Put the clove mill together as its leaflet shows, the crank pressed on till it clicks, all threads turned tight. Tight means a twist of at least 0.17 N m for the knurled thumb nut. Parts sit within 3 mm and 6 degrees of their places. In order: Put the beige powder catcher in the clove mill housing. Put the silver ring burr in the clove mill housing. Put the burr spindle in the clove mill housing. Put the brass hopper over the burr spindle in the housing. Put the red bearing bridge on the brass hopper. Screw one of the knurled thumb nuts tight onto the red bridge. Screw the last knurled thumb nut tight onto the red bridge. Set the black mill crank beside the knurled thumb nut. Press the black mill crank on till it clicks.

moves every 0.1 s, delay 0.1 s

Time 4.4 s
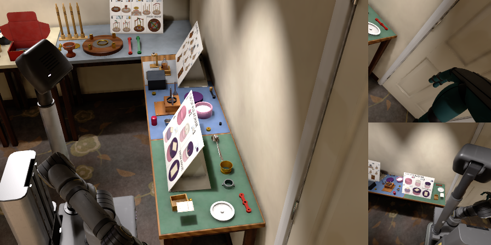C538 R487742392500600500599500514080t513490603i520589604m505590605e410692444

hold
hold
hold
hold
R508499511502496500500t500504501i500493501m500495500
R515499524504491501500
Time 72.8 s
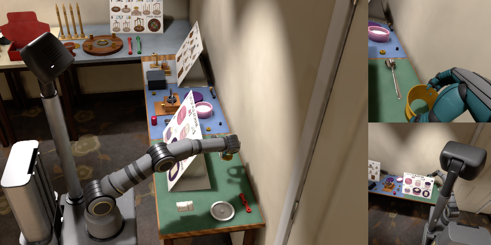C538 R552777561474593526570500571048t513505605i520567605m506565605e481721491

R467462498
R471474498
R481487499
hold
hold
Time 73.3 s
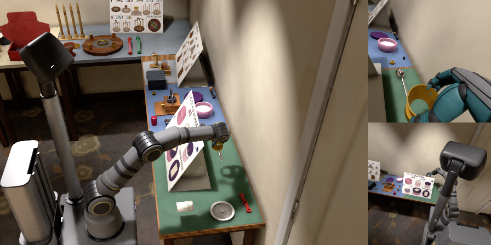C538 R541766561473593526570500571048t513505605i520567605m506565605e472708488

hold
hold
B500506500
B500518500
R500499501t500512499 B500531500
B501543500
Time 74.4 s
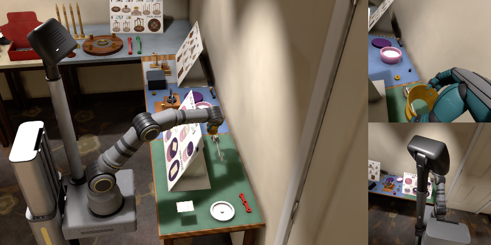C538 R537766595473593526570500571047t512506604i520567605m506565605e467708525

B501563500
B501557499
B501548499
B500537500
B500524500
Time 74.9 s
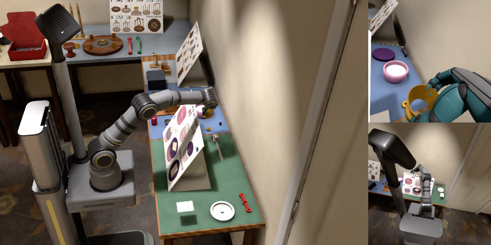C538 R533766624473593526570500571047t512506604i520567605m506565605e464708552

B500511500
hold
hold
hold
hold
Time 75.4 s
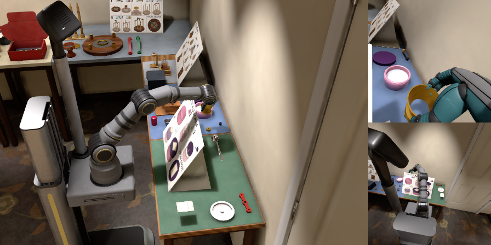C538 R533766628473593526570500571047t512506604i520567605m506565605e463708555

hold
hold
R498495511
R495490523
R489485538500501500500
R484483546500502500500
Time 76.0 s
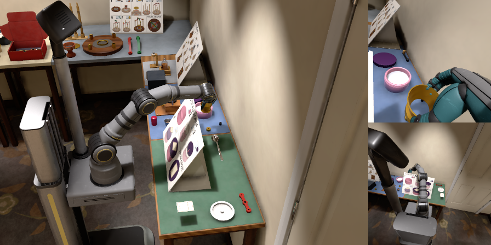C538 R532764633473593526570500571047t512506604i520567605m506565605e463710558

R478482552501503500500
R474484552501504499500
R470486551501505499500
R466487549501506499500
R462490547502506499500
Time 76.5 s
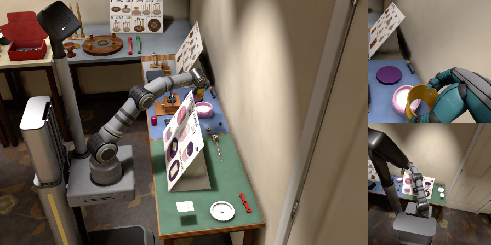C538 R521758656475593528574499567047t512506604i520567605m506565605e457712570

R459493545502506499500
R456498542501505499500
R455502540501505499500
R454508538501505499500
R455513536501505499500
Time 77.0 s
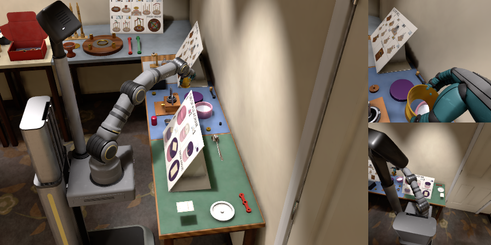C538 R503756676479593532580497560047t512506604i520567605m506565605e447712580

R458518534501505499500
R464522530501505499500
R475523521
R486521512
R495513504
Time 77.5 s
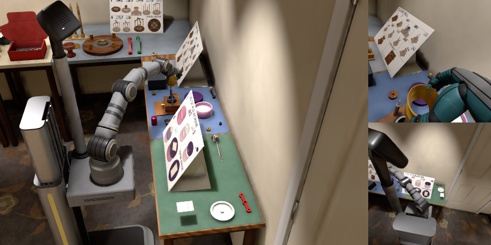C538 R487765690483592534583496555047t512506604i520567605m506565605e439717588

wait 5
R501499499
hold
R501499499
hold
hold
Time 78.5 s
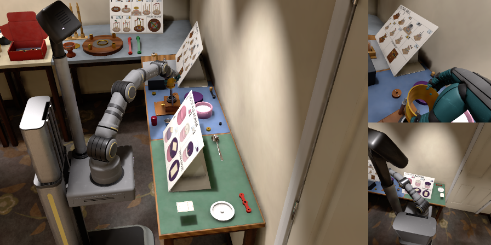C538 R486768690483592534583496555047t512506604i520567605m506565605e439718588

R503505499499501501500
R504512499
R504520499
R502524499499501500500
R501526499
R500526499
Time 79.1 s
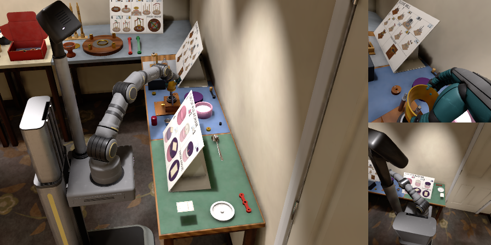C538 R488775690482593533584497554047t512506604i520567605m506565605e439721590

R500525499
R500522499
R501514499
hold
R501500499
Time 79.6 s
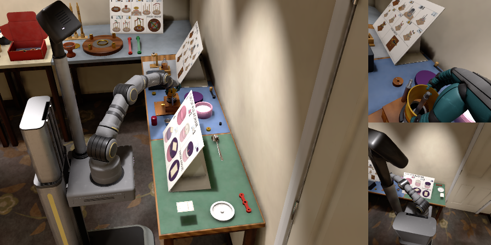C538 R488785690482593532584497554047t512506604i520567605m506565605e440723592

hold
hold
R500500499501500500500
R500501500502500499500
R500503500
R500505500
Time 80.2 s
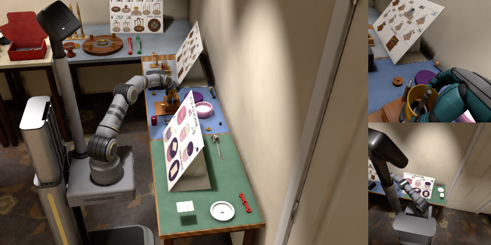C538 R488786691483593534584496554047t512506604i520567605m506565605e440723592

R500506499
R500506499
R500506499
R501506499
hold
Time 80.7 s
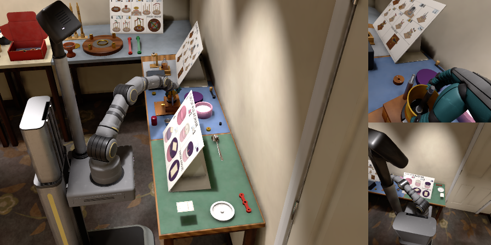C538 R487789691483593534584496554047t512506604i520567605m506565605e439725592

hold
R500499499
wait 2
R500499499500501501500t500506500i500497500m500497499
Rt501500500i500499500m500499500
Rt500499500i500501500m500501500
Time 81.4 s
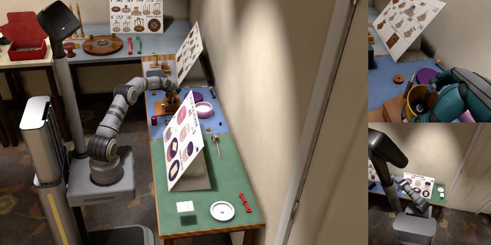C538 R487789691483592534585496553049t512505604i520568605m506565605e439725592

R501499499501499499500t500499500i500502500m500502500
Rt500498500i500502500m500503500
Rt500498500i500503500m500503500
Rt500492500i500509500m500512500
R500499499t500493500i500510500m500512500
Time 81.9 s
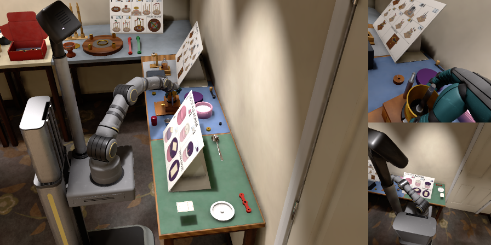C538 R488789691484592535584495554055t513502604i520571605m506569606e440724592

R500493499t500497500
R500487499t500501500
R501483499
R501484499
R501489499
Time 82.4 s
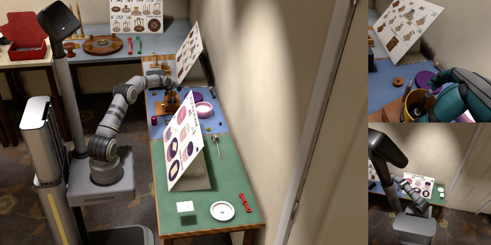C538 R488785691484592535584495553069t513498604i520580605m506580605e439723591

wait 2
R500499499
hold
R501497499t500503500i500497500m500498500
R506487497t500508500i500491500m500492500
R513474494t500512500i500487500m500488500
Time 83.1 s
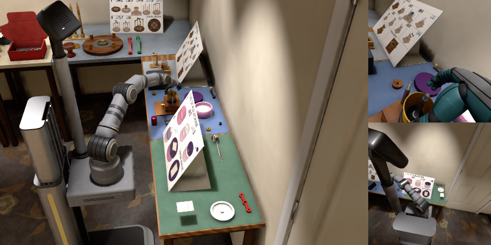C538 R488782691483592535584495553062t513501605i520576605m506577605e439722591

R520460488t500512500i500488500m500488500
R525451483t500510500i500495500m500495500
R527448476t500504500i500496500m500495500
R529448471499501500500t500503500
R529452465497502499500t501508499i500494500m500494499
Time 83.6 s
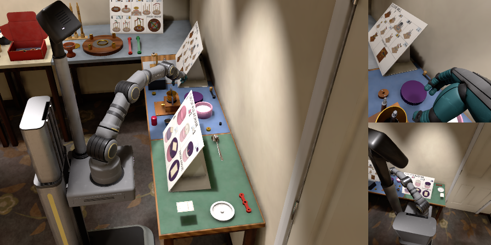C538 R497765684484592535584495553039t513514605i520565605m506565606e443716586

R529455461496503498500t500501500i500499500m500499500
R529459457496504498500i500501500
R528463453496504498500
R528467449495504499500
R527471447495504499500
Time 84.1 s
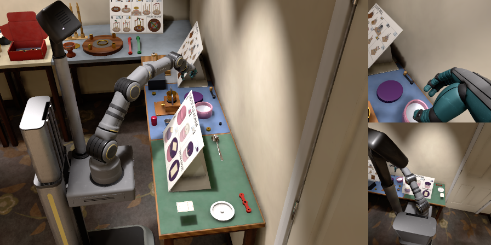C538 R511745663488595530587496549036t513515605i520563605m506563605e445705574

R527475444495504499500
R526479443496504498500
R525483441496504498500
R524486440495504498500
R524489439495504499500
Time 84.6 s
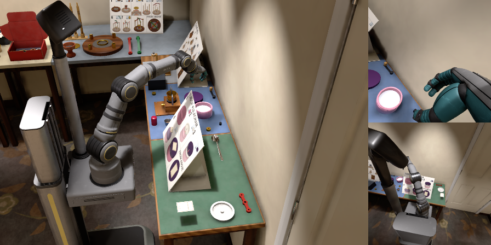C538 R522736638492597524590496544036t513515605i520564605m506564605e444698562

R524492438495504499500
R523496438495504499500
R523499438495504499500
R522501438495504499500
R522503438495504499500
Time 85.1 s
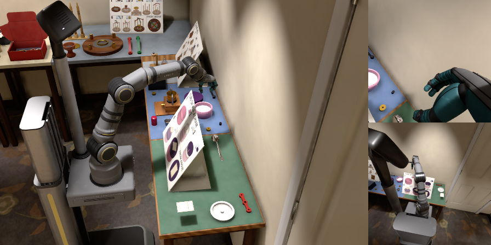C538 R532734610495598518592498538036t513515605i520564605m506564605e442694553

R521506438495504499500
R521509438496504499500
R521511438496504499500
R521513439496504499500
R520516440495504499500
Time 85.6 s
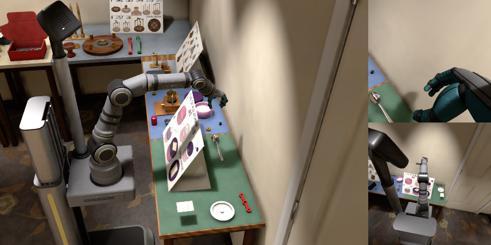C538 R541738583498599512594498533036t513515605i520564605m506564605e443692546

R520519440495504499500e509503495
R520522441495504499500
R520524442495504499500
R520527443495504499500
R519529444495504500500
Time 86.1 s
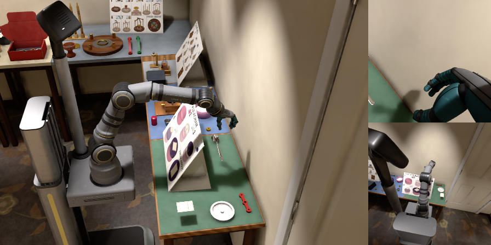C538 R549747559499600505596499528036t513515605i520564605m506564605e446694544

R519532446496503500500
R519535448497503500500
R520538450
R520541453499501499500
R519545456
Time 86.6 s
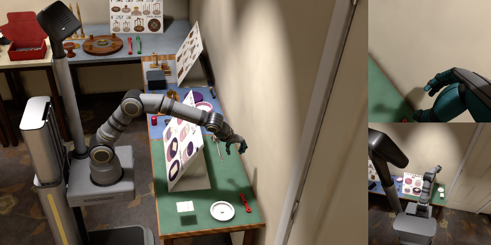C538 R558764533499600500597501524036t513515605i520564605m506564605e459701538

R519548459
R518551463
R518553467
R517555474
R516554480
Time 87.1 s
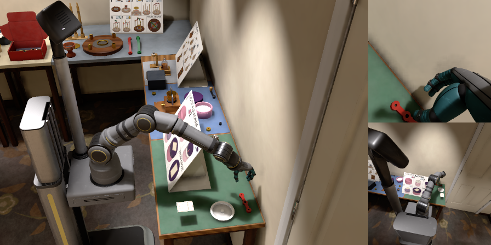C538 R566784518499600500597501524036t513515605i520564605m506564605e469711530

R512548487
R507538494
R503523498
R501510500
hold
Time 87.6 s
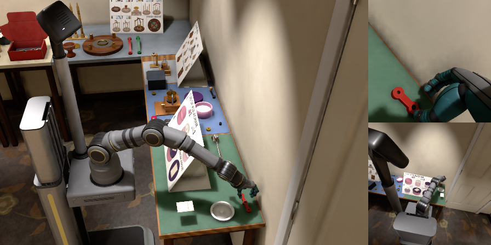C538 R570802514500600500597500524036t513515605i520564605m506564605e476723525

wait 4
R500500501
hold
hold
hold
R499508498
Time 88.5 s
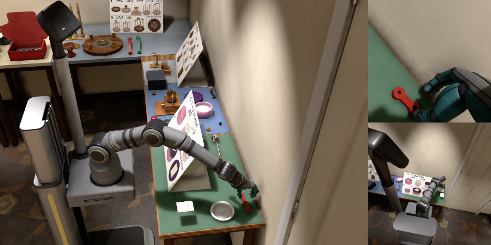C538 R570802514500600500597500524036t513515605i520564605m506564605e476723525

R499517497
R499524496
R500523498
R500515499
hold
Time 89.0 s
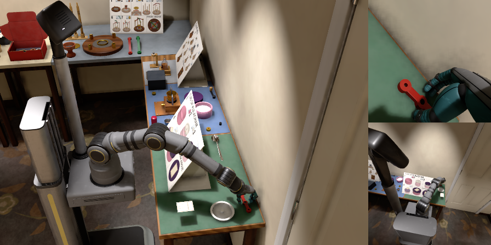C538 R569810513500600500597500524036t513515605i520564605m506564605e478727523

R500501500
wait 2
Rt500505500i500495500m500495500
hold
Rt500505500i500495500m500494500
Rt500505500i500495500m500494500
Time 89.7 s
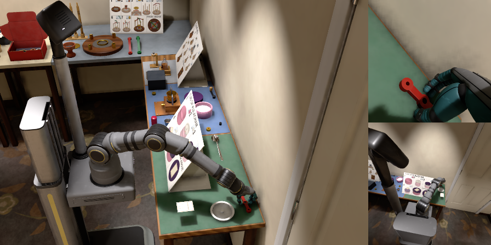C538 R569811513500600500597500524029t513518605i520560605m506560605e478728523

Rt500504500i500495500m500494500
Rt500505500i500495500m500494500
Rt500505500i500495500m500494500
Rt500500499i500495500m500499500
Rt500505499i500498500m500497499
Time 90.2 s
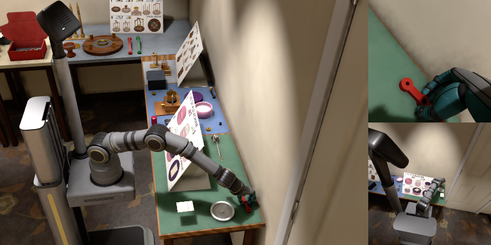C538 R569811513500600500597500524017t513523605i520553606m506552606e478728523

Rt501512496i499496498m499495497
Rt502519494i499494497m499492496
Rt502519494i499492497m499492496
R500493501
R499481503t501516495i498491497
